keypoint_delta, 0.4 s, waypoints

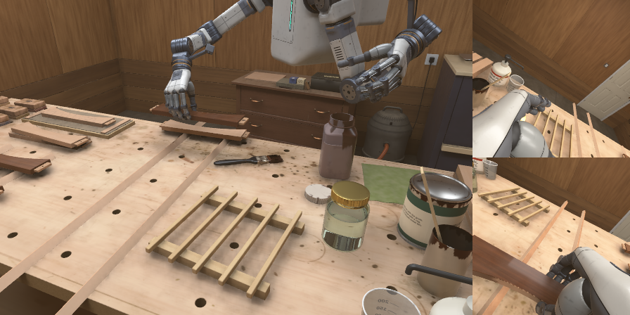R -144 372 1001, 25 96 -13, -30 -5 -95, 34, tips 17 21 124, 20 71 125, 4 70 125, -12 69 122, -28 68 110. L 240 171 700, -94 35 -2, -6 -11 99, 96, tips 15 12 123, 21 -106 124, 4 -106 125, -13 -107 122, -28 -104 102. Camera 491, 0 47 88, 100 0 0

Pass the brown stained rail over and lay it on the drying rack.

R497486488497498485506499513t500534488i500481494m501491497r501496499l501499499 L491482491501501485500498515t500489501i500511501m500512500r500512500l500509504
